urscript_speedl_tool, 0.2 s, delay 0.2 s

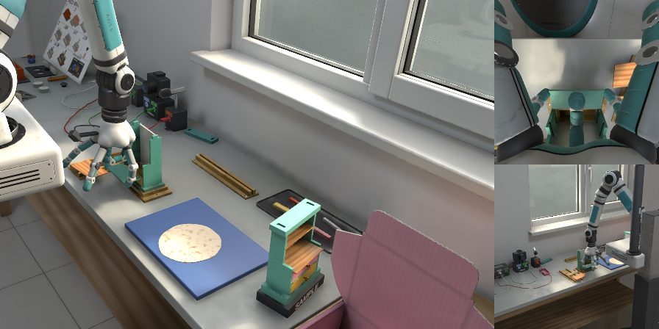R -303 628 1078, -8 99 -7, 24 8 97, 117, tips 0 -120 127, 111 -36 130, 36 45 147, 13 -17 94, -53 -20 147. Base. Camera 1461, 3 47 88, 100 -7 0

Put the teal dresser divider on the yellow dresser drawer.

speedl(in_tool([-0.011, 0.019, -0.003, 0.00, 0.00, 0.00]), a=5)
rq_move(91)
set_thumb([0.000, 0.000, 0.000])
set_index([0.000, 0.000, 0.000])
set_middle([0.000, 0.000, 0.000])
set_ring([0.000, 0.000, 0.000])
set_little([0.000, 0.000, 0.000])
set_base([0.000, 0.000, 0.00])
